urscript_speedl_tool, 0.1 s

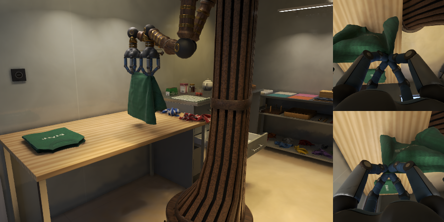R -247 111 1767, -2 100 -1, -8 -2 -100, 8, tips 0 -15 174, 14 -1 173, -2 13 173, -10 3 172. L -115 111 1614, -2 100 -1, 100 2 -8, 7, tips 0 13 174, 14 -1 174, 0 -14 173, -8 2 171. Base. Camera 1319, 0 22 98, 100 0 0

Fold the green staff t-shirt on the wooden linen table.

speedl(in_tool([0.051, -0.015, -0.018, -0.07, -0.10, 0.47]), a=5) # right
rq_move(255) # right
set_thumb([0.000, 0.000, 0.000]) # right
set_index([0.000, 0.000, 0.000]) # right
set_middle([0.000, 0.000, 0.000]) # right
set_ring([0.000, 0.000, 0.000]) # right
speedl(in_tool([-0.045, -0.012, -0.013, 0.11, -0.06, 0.43]), a=5) # left
rq_move(255) # left
set_thumb([0.000, 0.000, 0.000]) # left
set_index([0.000, 0.000, 0.000]) # left
set_middle([0.000, 0.000, 0.000]) # left
set_ring([0.000, 0.000, 0.000]) # left
set_base([0.000, 0.000, 0.00])
